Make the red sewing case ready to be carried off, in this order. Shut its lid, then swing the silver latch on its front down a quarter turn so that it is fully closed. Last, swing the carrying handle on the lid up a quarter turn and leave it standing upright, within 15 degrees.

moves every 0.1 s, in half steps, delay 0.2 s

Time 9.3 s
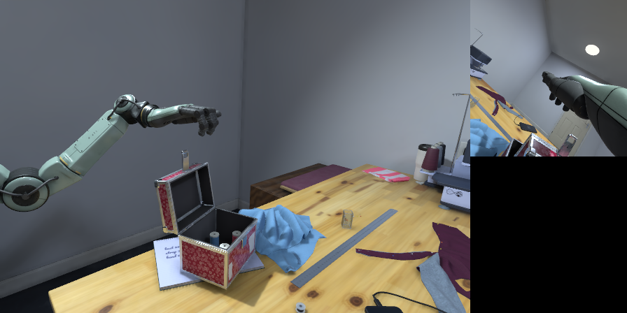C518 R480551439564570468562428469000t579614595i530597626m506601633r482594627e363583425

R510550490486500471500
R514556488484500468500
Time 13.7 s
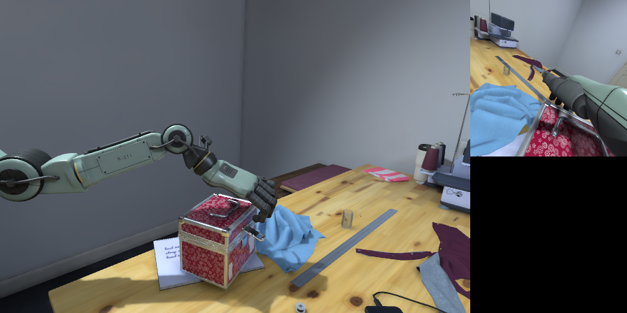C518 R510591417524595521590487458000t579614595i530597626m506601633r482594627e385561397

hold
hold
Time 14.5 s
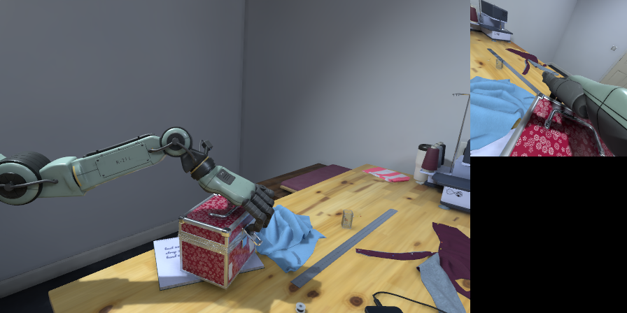C518 R508596413521596518589489455000t579614595i530597626m506601633r482594627e385563396

R498522501
R500520500
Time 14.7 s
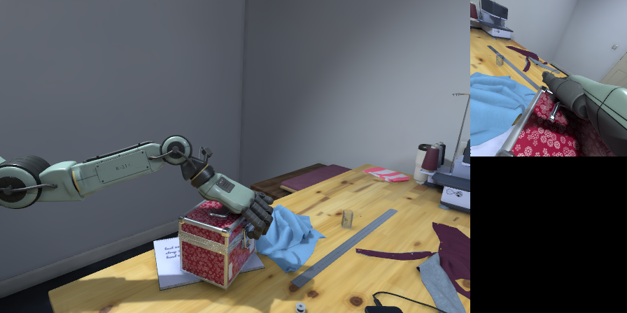C518 R508601414521596518589489455000t579614595i530597626m506601633r482594627e384565396

R500520500
R497524499t500500501
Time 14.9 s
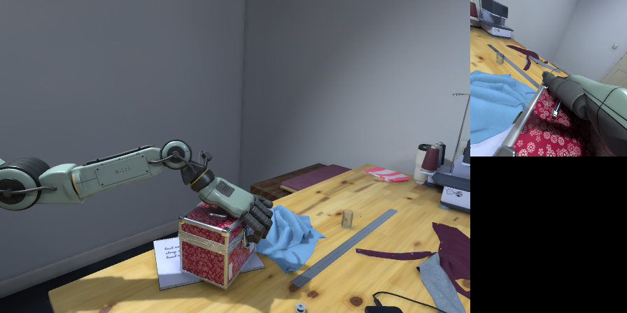C518 R508603414521596518589489455000t579614595i530597626m506601633r482595627e384566396

Rt499500502
R498522501t499499502i500492495m500492494r501492494
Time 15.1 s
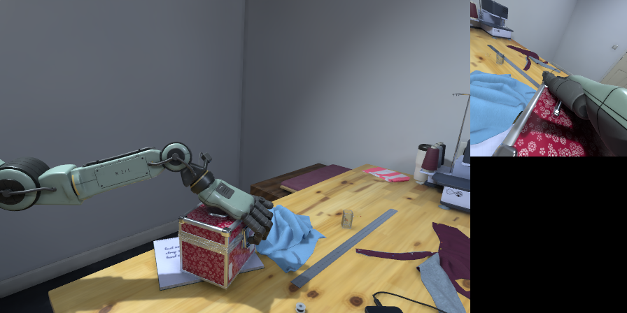C518 R508604414522596519588488455000t579615594i530597626m506601633r482594627e383566396

Rm500491494
Ri500492495m500492495r501492495
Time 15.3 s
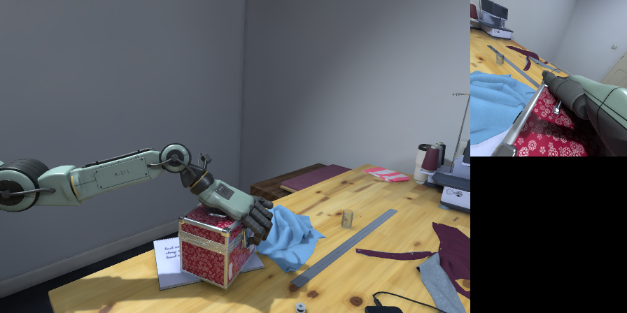C518 R508604414523596519588488455000t581615593i530597626m506601633r482595627e383567396

Ri499494497m500493497r500493497
Ri499494497m500493496r500493497
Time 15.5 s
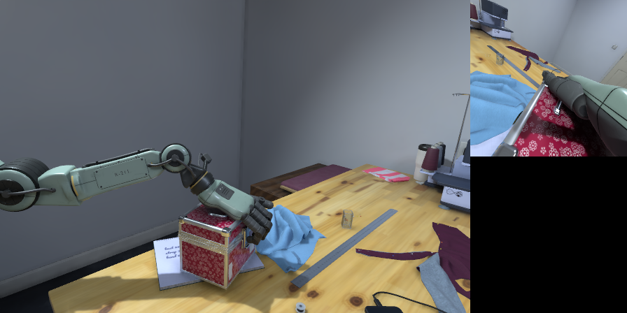C518 R508604414523595519588488455000t580615593i530591622m506595628r483591623e383566396

R496520500i500495497m500494497
Ri500497498r500495497
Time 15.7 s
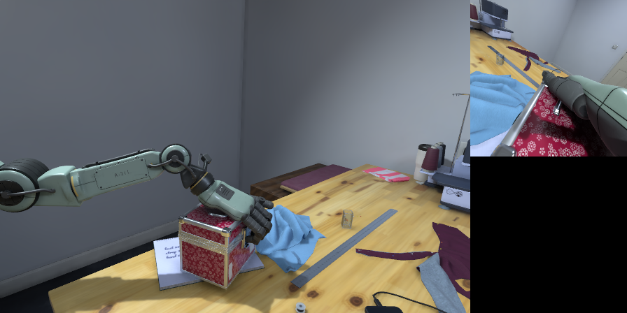C518 R508604414523595519588488455000t580615593i530587620m506591627r483590623e383567396

Rr500496498
hold
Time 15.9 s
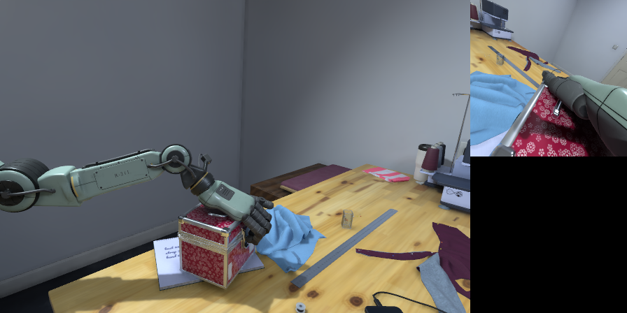C518 R509604413523595520589488455000t581615593i529584618m506586624r483588622e383567396

R494514501i500500501m500501500r500497499
R494502501i500505504m500506504r500501502
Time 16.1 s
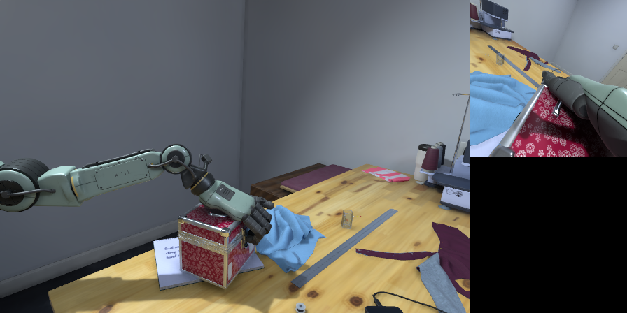C518 R509604413523595519589488455000t581614593i530584618m506585624r483588622e383566396

R497488502498502504500i500508504m500513508r500505504
R499474503i501512506m500514508r500506504
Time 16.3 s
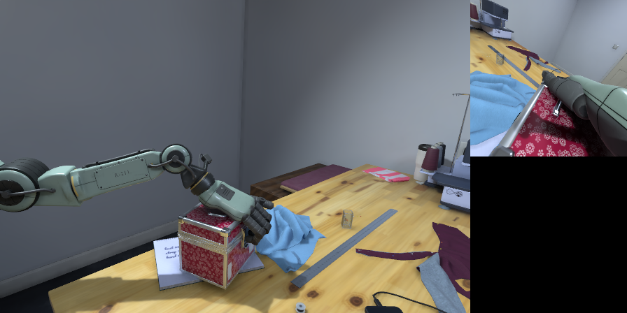C518 R508604413522596519589488455000t581614593i530584618m506585624r483588622e383566396

R498454501m500510505r500506503
R501436497r500503501
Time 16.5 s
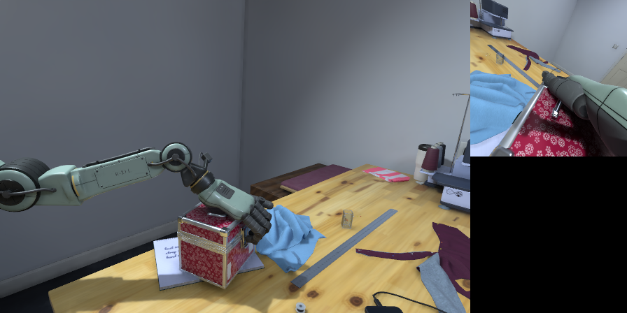C518 R508603413521596519589489455000t580614595i530588621m506591628r483590624e384566396

R498428492497500502500i500502501
R490428483492500507500
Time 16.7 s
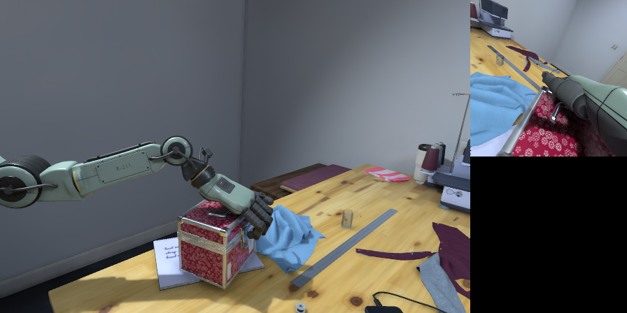C518 R508599414521596518589489455000t579614595i530595625m506600633r483594626e384564396

R482432476490502510500r500499500
R477438472489502513500
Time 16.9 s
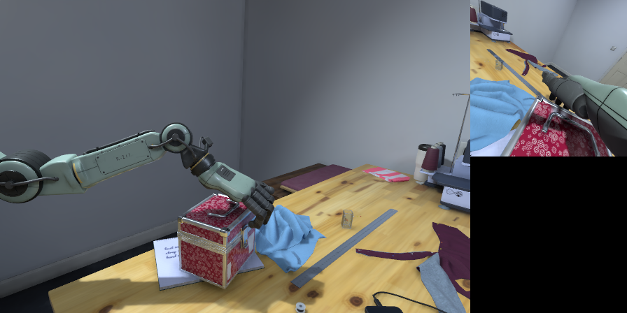C518 R508591413521596517589489455000t579614595i530596625m506601633r483595627e385561396

R480450472489500513500
R484464479490500510500
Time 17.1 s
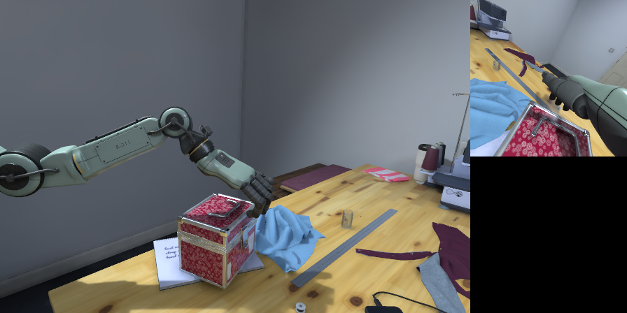C518 R506583410517598514589491454000t579614595i530597626m506601633r483595627e387557396

R489480488
R496492498498500504500
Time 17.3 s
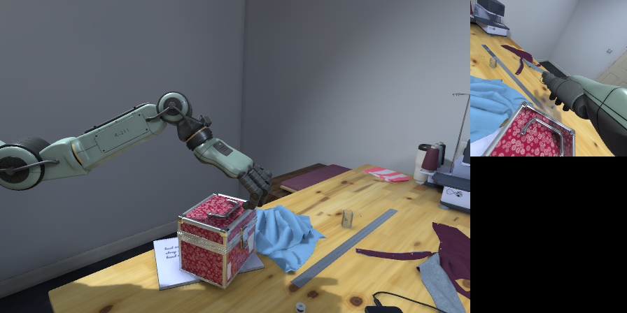C518 R503577407513599510589493455000t579614595i530597626m506601633r483594627e388553396

hold
R500500500
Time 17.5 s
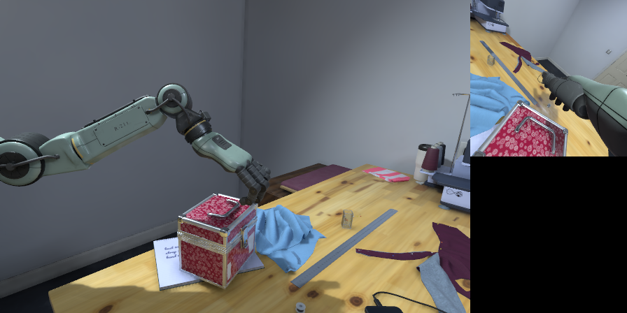C518 R502575405510599507589494455000t579614595i530597626m506601633r483594627e388551396

hold
Rt502498502i499501503m500499500
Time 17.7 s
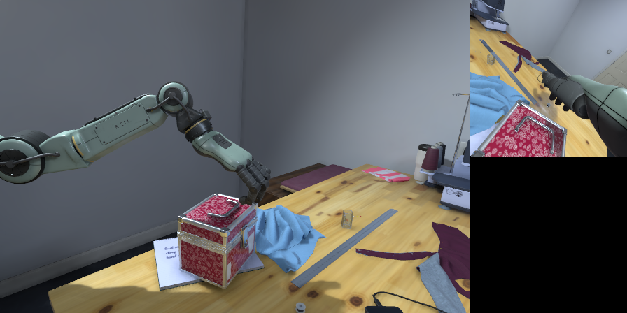C518 R502575405509599507589495455000t579614595i530597626m506601633r483594627e388550396

Rt513475518i497506514m500489496r500495499
Rt507438540i494517522m500468484r501478494
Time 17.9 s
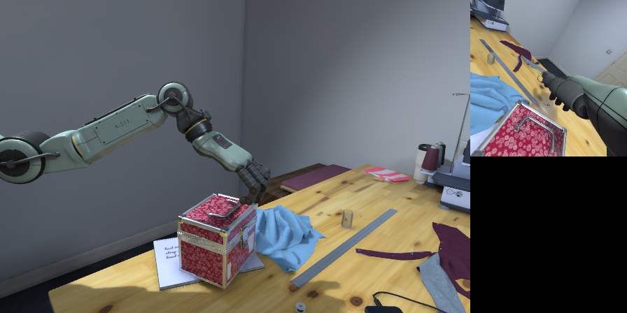C518 R502575405509599507589495455000t579614595i530597626m506601633r483594627e388550396

Rt474405550i493520519m501458467r503461476
Rt432399535i493515509m502467466r503463461
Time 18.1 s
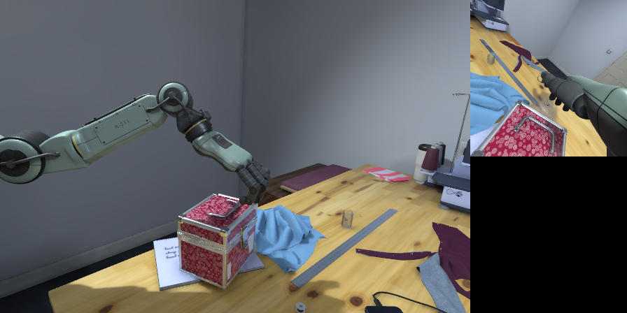C518 R502575405509599507589495455000t584609600i529599631m506598632r483593626e388550396

Rt436430515i495506502r503477465
Rt464465499i497505499
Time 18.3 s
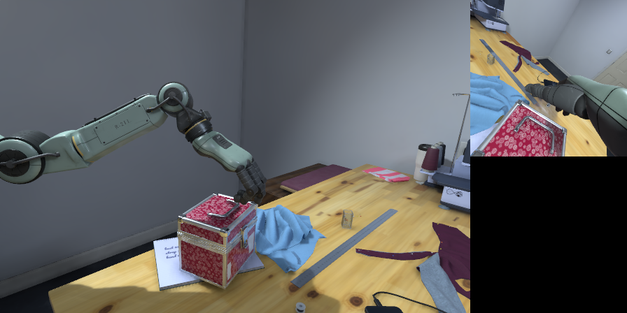C518 R502575405509599507589495455016t587558633i525615648m506570617r483572619e388550396

Rt491487497m500497494r501499492
Rt494496498r500499495
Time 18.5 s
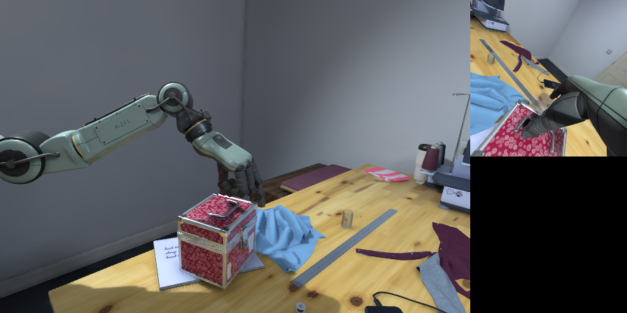C518 R502575405509599507589495455070t535499651i521621650m507556596r486551590e388550396

Rt494498499
R498500501t495508501i500496501
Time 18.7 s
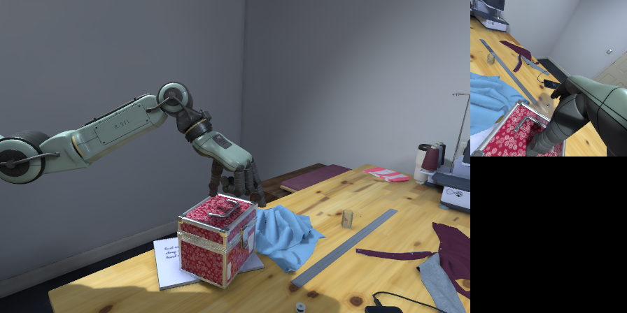C518 R502575405509599507589495455082t526489648i520624649m508554593r486549584e388550396

R498502501t498512501i500493501
R498506501t499513501i500490501
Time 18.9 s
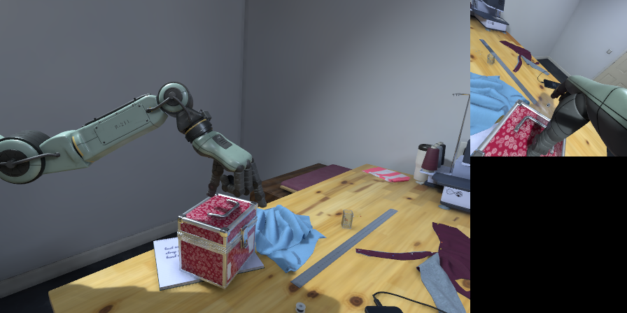C518 R502575405509599507589495455083t521486647i519625648m508553590r486549581e388550396

R498506501i500490500
R497506502t500505499i500490500
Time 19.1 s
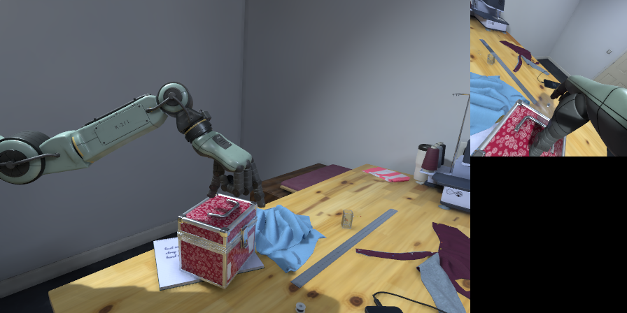C518 R502575405509599507589495455075t520492648i520620650m508553590r486548580e388551396

R496504500t500503498i500490500
R497504499500502500500t500506500i500490498
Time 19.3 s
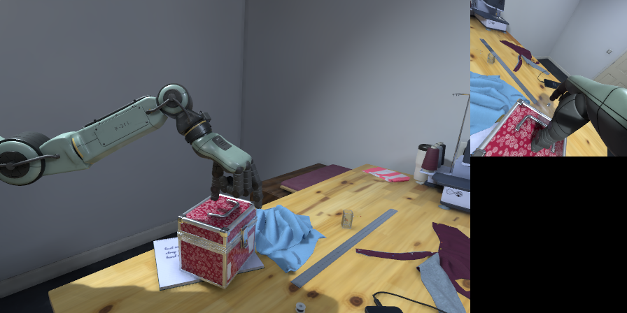C518 R502576405509599507589495455063t520501650i520613650m508553590r486548580e388551396

R498504501t500508500i500490492
R497506502t500509496i501490487
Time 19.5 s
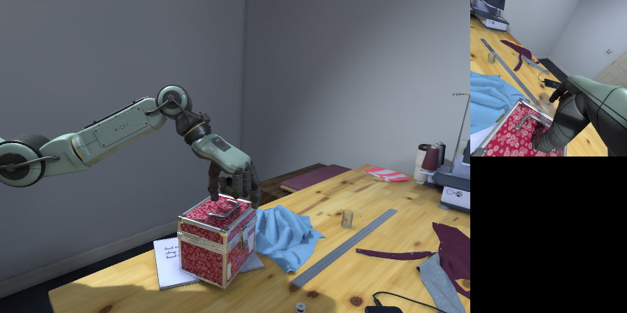C518 R501576405509599507589495455058t520503649i520607650m508553590r486548580e388552396

R497506502t500510489i502491484
R498506501t501510484i502491488
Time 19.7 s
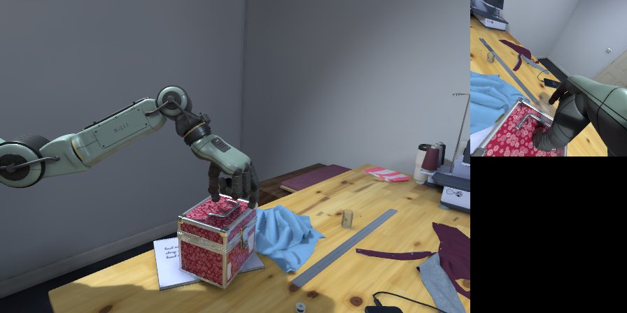C518 R501577405509599507589495454050t520507649i520599647m508553590r486548580e388553396

R497506499t502508484i502491494
R497506499t502508490i501490499
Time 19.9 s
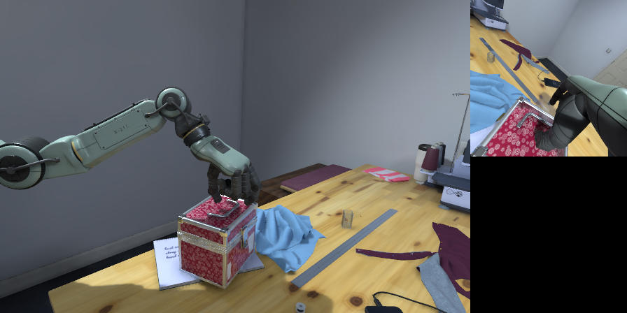C518 R501578406509599507589495454039t520514645i521592637m508553590r486548580e388554396

R497504499t501509495i501495500
R498506501t501510499i501495500
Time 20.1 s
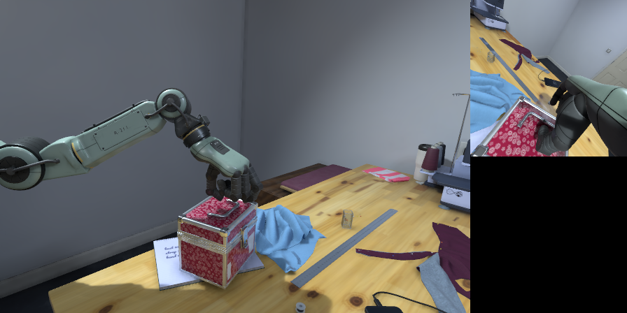C518 R500578406509599507589495454030t521520633i522587631m508553590r486548580e387554396

R498512501i500495500
R498518501t500503500i500496500
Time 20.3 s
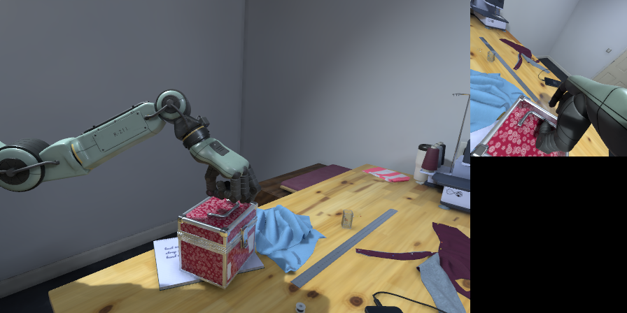C518 R500579406509599507589495454023t522525629i523582631m508553590r486548580e387555396

R500520500
R500522500t500501500
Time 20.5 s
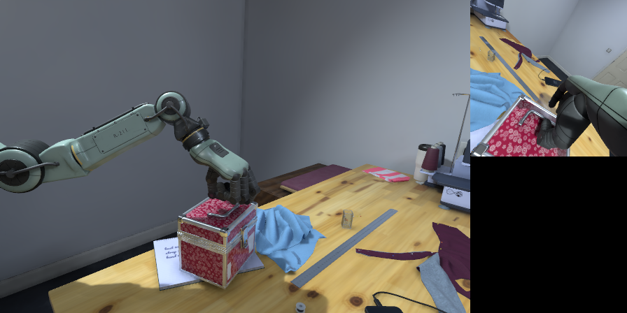C518 R500580406509599507589495454016t522531629i523579631m508553590r486548580e387556396

R500520500t500503500
R500516500t500504500i501496500
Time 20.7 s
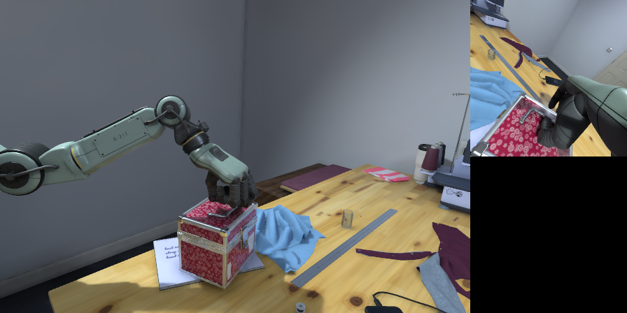C518 R500583406509599507589495454014t522532629i523578631m508553590r486548580e387557396

R500510500t500504500i501494500
R498510501t500504500
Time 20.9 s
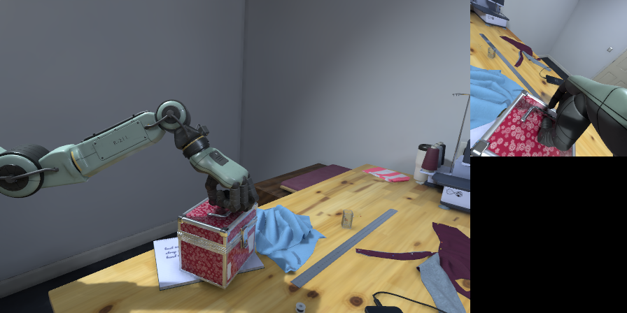C518 R500585406509599507589495454013t522533629i523578631m508553590r486548580e386558396

R498508501i500494500
R500506500t500502500i500494500
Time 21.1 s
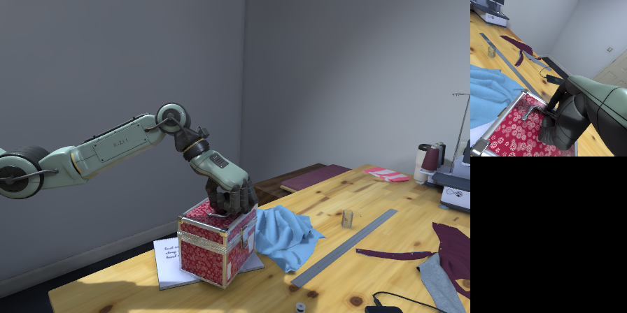C518 R500586406509599507589495454009t522535629i524575631m508553590r486548580e386559396

Rt500502500i501494500
Rt500503500i501494499
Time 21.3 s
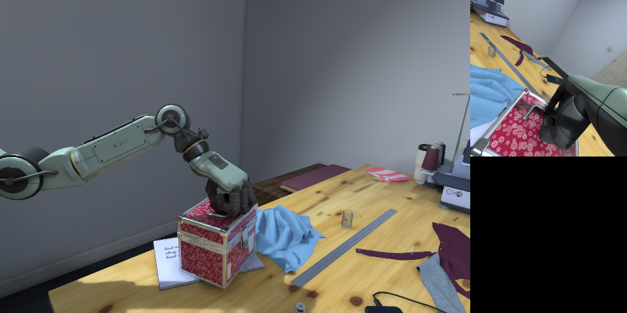C518 R500587406509599507589495454006t522538629i524572631m508553590r486548580e386560396

Rt500503500i500499499
Rt500504500
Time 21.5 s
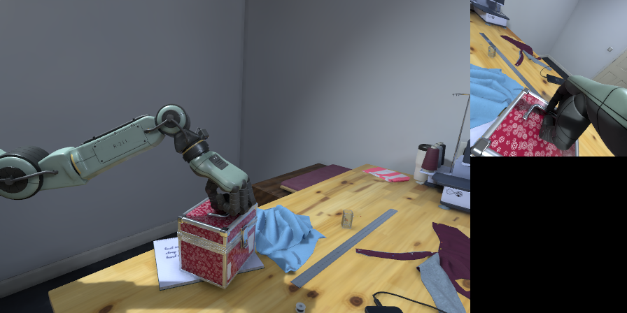C518 R500587406509599507589495454003t522539629i524568631m508552590r486548580e386559396

Rt500504500
Rt500504501
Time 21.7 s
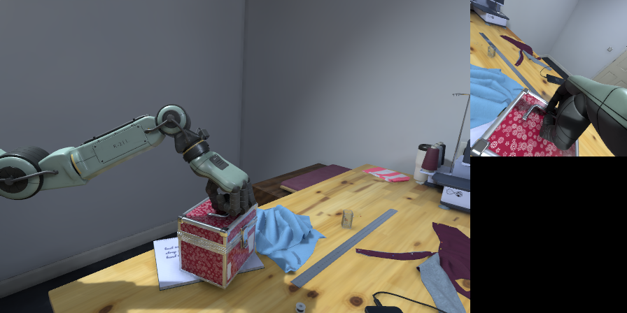C518 R500587406509599507589495454000t522541628i525567631m508552590r486548580e386559396

Rt500499500
Rt500501499i500497498m500500498r500500498
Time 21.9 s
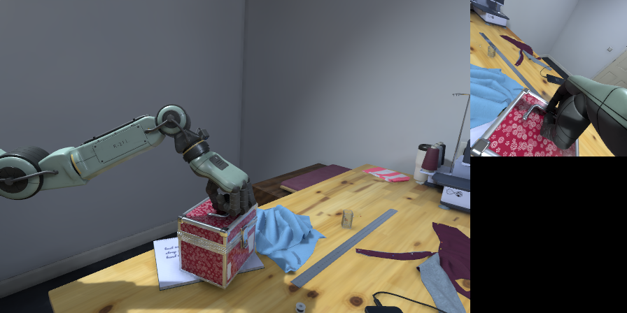C518 R500587406509599507589495454000t522543628i524568631m508553590r486548580e386559396

R499498498t500503498i501494497m500499496r500500496
R497484499t500504498i501494497
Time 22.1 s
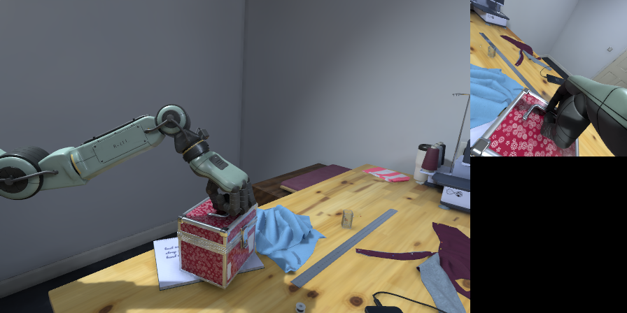C518 R500587406509599507589495454000t522544629i524568631m508553590r486548580e386559396

R493472504m500500496r500500496
R488466507t501505498i501495498m500500496r500500497
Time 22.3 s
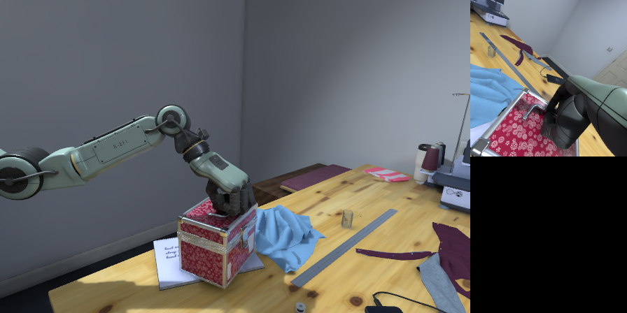C518 R500587406509599507589495454000t522543628i525567630m508553588r486548578e386560396

R484470509499500498500m500500496r500500497
R483478510498500497500m500500496r500501497
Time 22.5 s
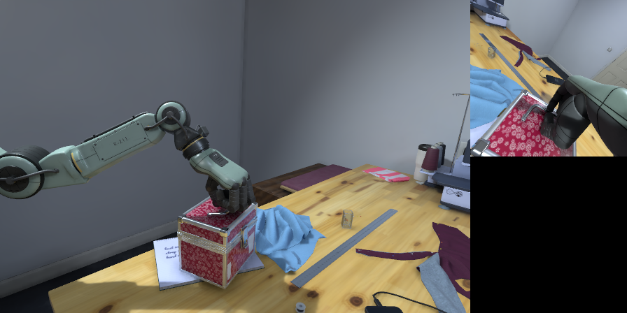C518 R500584406509599507589495454000t522544627i525566630m508552586r486548576e386559396

R484488509496500493500i501495498m500500496r500501497
R488494507493500488500m500500496r500501497
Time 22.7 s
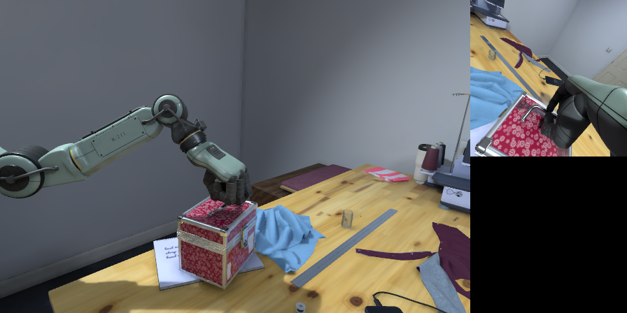C518 R498581407510599507588494454000t522545627i525566630m508552583r486548574e386559397

R490496506490500483500m500500496r500501497
R490498506487500477500
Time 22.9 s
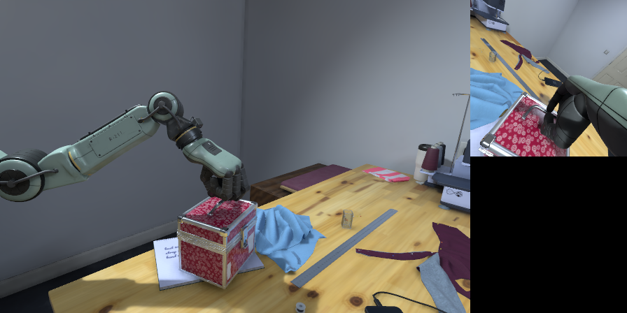C518 R497579408513599505588491454000t523545628i525566630m508552581r486549572e384562398

R488498507485500474500m500501498r500501498
R488498507485500470500
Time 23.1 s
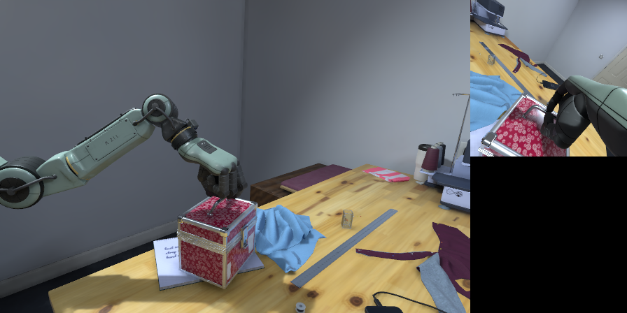C518 R496578408519598502587484454000t523545628i525566630m508552578r486550570e382568399

R488500507485500470500m500502499r500502498
R490502506484500472500
